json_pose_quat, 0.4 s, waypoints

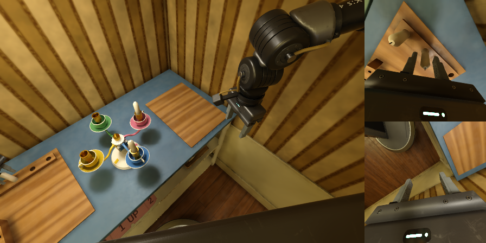R 410 -234 1081, 0 0 -100, 97 24 0, 70. L 472 672 831, 0 0 -100, 92 -39 0, 40. Base. Camera 123 -12 1530, 59 -9 -80, -16 -99 0
{"right": {"position": [0.410, -0.234, 1.081], "rotation": [0.001, 0.618, 0.786, 0.001], "gripper": 0.070}, "left": {"position": [0.472, 0.672, 0.831], "rotation": [0.001, 0.834, 0.552, 0.002], "gripper": 0.040}, "base": [0.000, 0.000, 0.000]}

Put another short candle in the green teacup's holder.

{"right": {"position": [0.410, -0.235, 1.081]}, "left": {"gripper": 0.000}}
